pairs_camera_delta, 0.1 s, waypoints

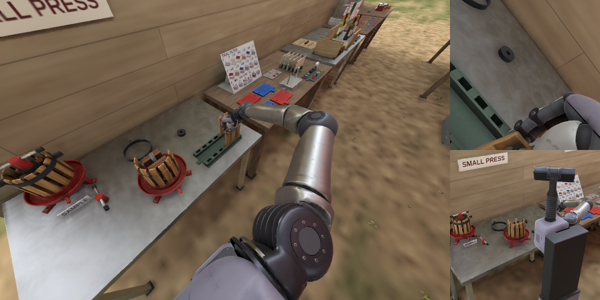R 9 -102 796, -1 61 79, -74 -53 41, 3, tips 12 30 104, 20 46 106, 6 46 106, -8 34 51. Base. Head -40 52. Camera 711, 0 -61 -79

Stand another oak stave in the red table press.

position x=-1 y=-13 z=-16 grip=-3 thumb thumb_x=+2 thumb_y=+11 thumb_z=-4 index index_x=-1 index_y=-7 index_z=-2 middle middle_x=-1 middle_y=-6 middle_z=-3 ring ring_x=+0 ring_y=+0 ring_z=-3 | base forward=+0 left=+0 turn_left=+0.0 | head pan=+0.7 tilt=+0.1
